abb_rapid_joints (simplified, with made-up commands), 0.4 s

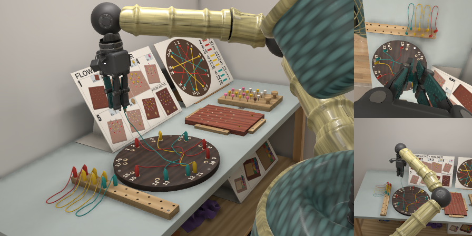R joints 127 48 68 90 -65 -98 -41, 764 -311 233, -1 1 -100, 98 -18 -1, 11. Torso joints 444. Camera -7 452 618, 55 -74 -39, -82 -57 -6
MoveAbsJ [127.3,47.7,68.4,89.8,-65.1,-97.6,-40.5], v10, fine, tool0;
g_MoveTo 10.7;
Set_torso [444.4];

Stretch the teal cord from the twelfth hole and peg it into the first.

MoveAbsJ [122.8,48.9,66.3,84.6,-69.3,-94.3,-47.5], v300, fine, tool0;
g_MoveTo 0.0;
Set_torso [442.9];
